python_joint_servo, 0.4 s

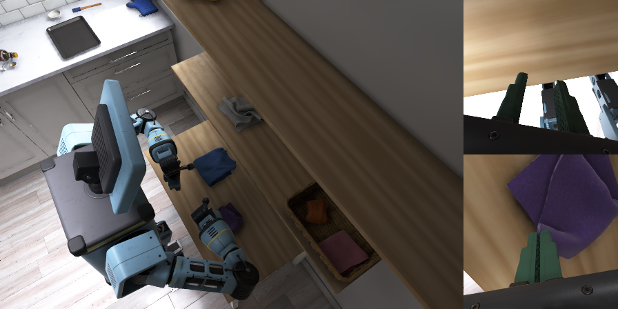R joints 74 41 -106 129 43 -82 18, 302 -158 862, 23 -4 -97, 95 -19 24, 2. L joints 61 31 -82 133 59 -102 72, 241 95 923, 1 1 -100, -42 -91 -1, 32. Torso joints 517. Base. Camera 158 -553 2236, 26 43 -87, 85 -53 -1
right.servo_j([1.297, 0.709, -1.852, 2.245, 0.746, -1.428, 0.309])
right.gripper.move(0.002)
left.servo_j([1.071, 0.542, -1.438, 2.321, 1.028, -1.785, 1.255])
left.gripper.move(0.032)
torso.move(0.517)
base.move(0.000, 0.000, 0.000)

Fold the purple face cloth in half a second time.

right.servo_j([1.259, 0.580, -1.832, 2.215, 0.688, -1.586, 0.567])
right.gripper.move(0.000)
left.servo_j([1.073, 0.542, -1.437, 2.323, 1.028, -1.787, 1.256])
